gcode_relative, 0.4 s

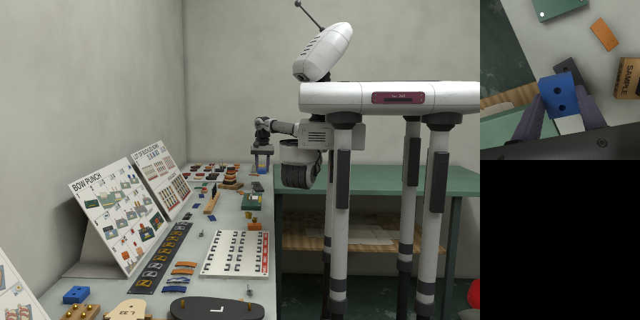R 436 -573 118, 0 -1 -100, 100 0 0, 41. Base. Camera 196 1310 516, 18 -97 -18, -98 -18 -1

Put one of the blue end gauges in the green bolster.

G91 G1 X0.0 Y0.0 Z0.0 A0.0 B0.0 C0.0 S31.2
M100 (base) -15.6 54.5 4.1
